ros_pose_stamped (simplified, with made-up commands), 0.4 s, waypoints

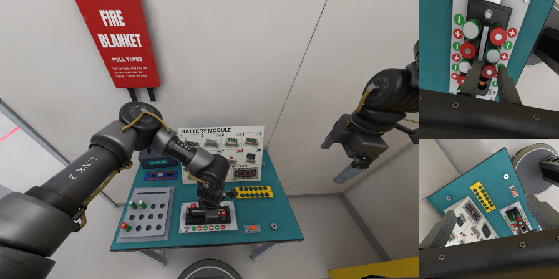R 374 -354 375, 0 0 -100, -96 28 0, 110. L 348 -15 67, 0 0 -100, -100 -1 0, 27. Base. Head -2 45. Camera 132 -3 710, 71 -2 -70, -3 -100 0
right_pose: {position: {x: 0.3736, y: -0.3543, z: 0.3751}, orientation: {x: -0.602, y: 0.798, z: 0.002, w: 0.001}}
right_gripper: {position: 0.1100}
left_pose: {position: {x: 0.3483, y: -0.0146, z: 0.0667}, orientation: {x: -0.712, y: 0.702, z: 0.000, w: 0.000}}
left_gripper: {position: 0.0270}
base: {forward: 0.0000, left: 0.0000, turn_left: 0.000}
head: {pan: -0.030, tilt: 0.781}

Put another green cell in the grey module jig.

right_pose: {position: {x: 0.3737, y: -0.3542, z: 0.3751}, orientation: {x: -0.602, y: 0.798, z: 0.002, w: 0.001}}
left_pose: {position: {x: 0.3474, y: -0.0138, z: 0.0725}, orientation: {x: -0.712, y: 0.702, z: 0.000, w: 0.000}}
left_gripper: {position: 0.0246}
